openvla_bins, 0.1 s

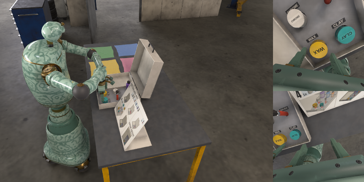R -256 41 1535, -2 79 61, 16 61 -78, 69. L -288 -11 1764, -1 79 61, -50 52 -69, 69. Base. Camera 1160, 1 -79 -61

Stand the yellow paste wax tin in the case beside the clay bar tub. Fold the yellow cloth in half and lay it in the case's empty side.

128 128 128 128 128 128 161 127 114 127 128 124 125 161 128 128 128
